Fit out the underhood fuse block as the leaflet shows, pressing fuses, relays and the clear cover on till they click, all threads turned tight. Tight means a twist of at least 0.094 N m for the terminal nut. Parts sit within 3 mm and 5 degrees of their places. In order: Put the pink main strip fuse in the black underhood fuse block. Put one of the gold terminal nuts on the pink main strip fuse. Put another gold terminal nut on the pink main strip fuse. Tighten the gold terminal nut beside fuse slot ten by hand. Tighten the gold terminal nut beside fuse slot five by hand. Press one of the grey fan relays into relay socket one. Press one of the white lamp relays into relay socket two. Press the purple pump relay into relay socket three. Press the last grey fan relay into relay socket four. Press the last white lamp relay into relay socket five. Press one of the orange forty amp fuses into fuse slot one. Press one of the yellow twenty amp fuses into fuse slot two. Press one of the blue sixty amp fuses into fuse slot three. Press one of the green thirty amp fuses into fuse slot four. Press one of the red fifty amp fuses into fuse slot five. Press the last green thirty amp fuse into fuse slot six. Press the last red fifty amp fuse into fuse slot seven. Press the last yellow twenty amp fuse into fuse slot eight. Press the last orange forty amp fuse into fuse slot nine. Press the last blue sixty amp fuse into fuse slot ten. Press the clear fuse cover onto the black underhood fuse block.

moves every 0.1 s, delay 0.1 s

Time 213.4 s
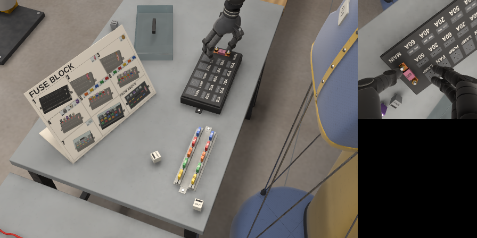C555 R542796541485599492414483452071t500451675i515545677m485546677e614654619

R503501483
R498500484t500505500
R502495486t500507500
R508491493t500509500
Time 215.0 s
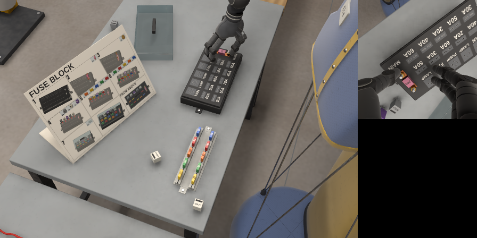C555 R544796536486599492414484452075t500447676i515545677m485546677e610656619

R509494513t500507500
R503498531t500501500
R493502521t500498500
R486504501t500497500
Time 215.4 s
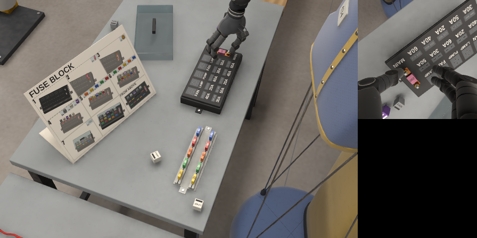C555 R545795541485599492414483452067t500456676i515545677m485546677e617653620

R490504491
R500502490
R507501488
R509501485
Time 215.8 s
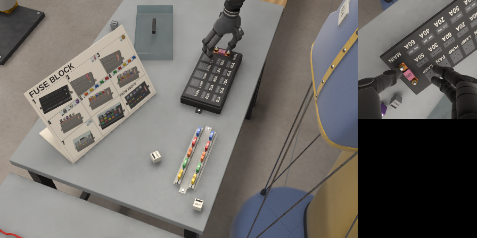C555 R542796541485599492414483452072t500451675i515545677m485546677e614654619

R504501483t500504500
R498500484t500506500
R501496487t500507500
R508491493t500509499
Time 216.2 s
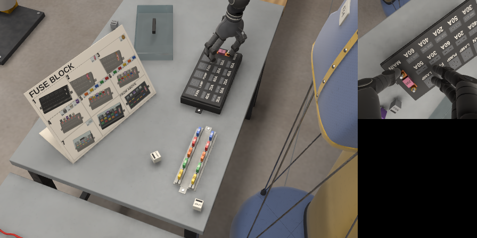C555 R544796536486599492414484451075t500448675i515545677m485546677e610656619

R508493513t500507499
R503498531t500501500
R493503521t500498500
R486505500t500497500
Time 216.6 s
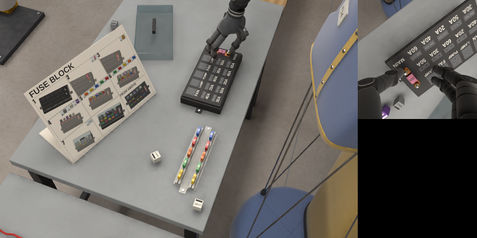C555 R545795541485599492414483452067t500456675i515545677m485546677e618653620

R490504491t500498500
R501502491
R507501489
R509500487
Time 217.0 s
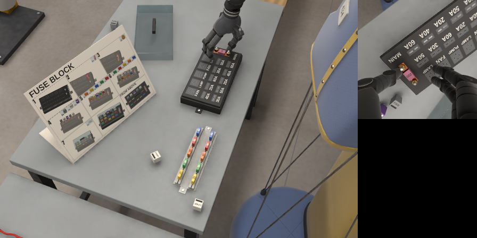C555 R542796541485599492414483452072t500451675i515545677m485546677e614655619

R506500489
R503500494t500505501
R505496497t500506501
R510492498t500507500
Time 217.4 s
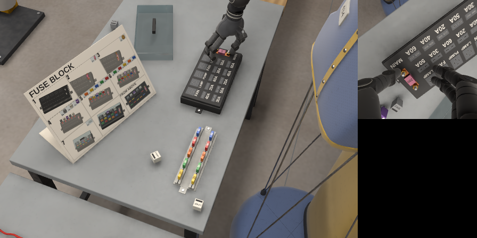C555 R545796538485599492414483451073t500449675i515545677m485546677e613655619

R513493499
R513495499t500501500
R508497499t500498500
hold
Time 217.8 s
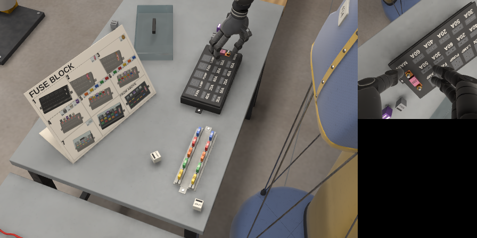C555 R549794538485599492414483452067t500456675i515545677m485546677e618653620

hold
Rt500499500
R501499499
hold
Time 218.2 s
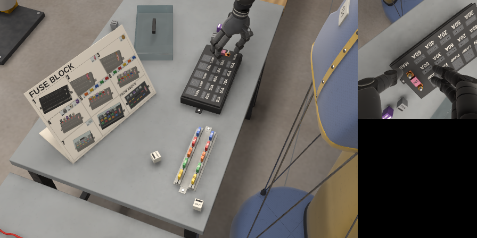C555 R549794538485598492414483452069t500454675i515545677m485546677e619653620

R501499499500499500500
R500498500500492500500
R500498502500484500500
R499500503500481500500
